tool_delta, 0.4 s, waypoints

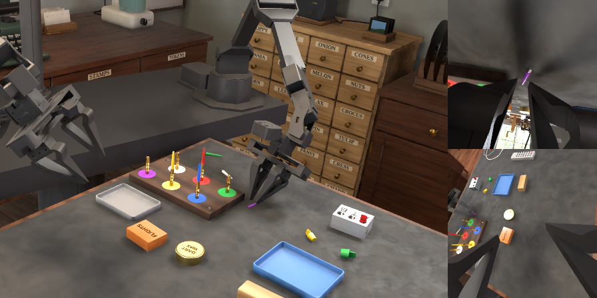R -163 396 747, 64 77 1, -17 15 -97, 66. L 124 576 1014, -45 79 -42, 68 0 -73, 16. Camera 597, 4 42 90, 100 -10 0

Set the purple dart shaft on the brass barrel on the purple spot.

R500500500500500500500 L503502505499499500500
